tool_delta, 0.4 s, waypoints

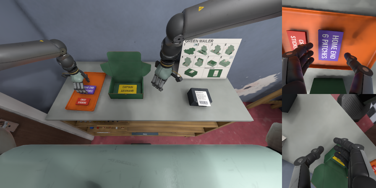R 116 448 357, 0 100 1, -71 1 -71, 26, tips 0 -23 145, 23 21 146, 0 21 146, -23 21 147. L -412 588 450, 0 100 0, 5 0 100, 85, tips 0 52 145, 23 -50 146, 0 -51 147, -23 -50 147. Base. Head 0 57. Camera 1468, 0 84 54, 100 0 0

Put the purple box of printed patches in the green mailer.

R500500500500500500501t500500500i500499500m500499500r500500500 L503503539500500501499t500500500i500500500m500500500r500500501 B500500500
